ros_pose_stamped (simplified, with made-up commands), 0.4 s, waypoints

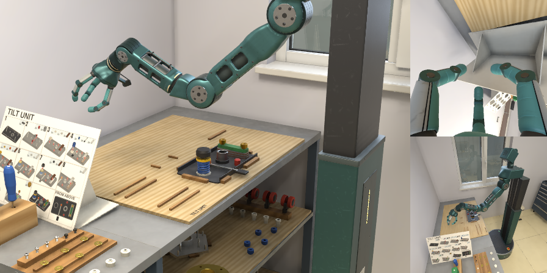R 730 107 1076, 53 37 -76, -62 79 -5, 50, tips 0 -33 153, 29 17 152, -29 17 153. Base. Camera -611 1579 1629, 49 -81 -33, -86 -52 0
pose: {position: {x: 0.7303, y: 0.1070, z: 1.0763}, orientation: {x: -0.315, y: 0.885, z: 0.092, w: 0.331}}
gripper: {position: 0.0501}
thumb: {thumb_x: 0.0000, thumb_y: -0.0334, thumb_z: 0.1527}
index: {index_x: 0.0290, index_y: 0.0168, index_z: 0.1525}
middle: {middle_x: -0.0287, middle_y: 0.0166, middle_z: 0.1527}
base: {forward: 0.0000, left: 0.0000, turn_left: 0.000}

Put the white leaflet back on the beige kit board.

pose: {position: {x: 0.7347, y: 0.2096, z: 1.0716}, orientation: {x: -0.400, y: 0.827, z: 0.121, w: 0.375}}
thumb: {thumb_x: 0.0000, thumb_y: -0.0330, thumb_z: 0.1526}
index: {index_x: 0.0286, index_y: 0.0169, index_z: 0.1524}
middle: {middle_x: -0.0287, middle_y: 0.0167, middle_z: 0.1526}
